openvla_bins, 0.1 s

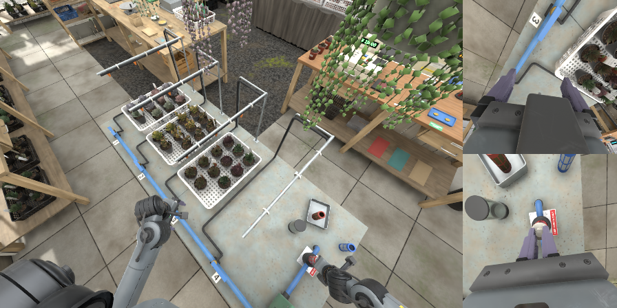R 389 472 716, 22 27 94, 71 61 -34, 14. L -236 266 714, 11 44 89, 35 -86 38, 94. Base. Camera 1002, 0 -49 -87

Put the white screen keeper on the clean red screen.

128 128 128 128 128 128 147 128 128 128 128 128 128 255 128 128 128
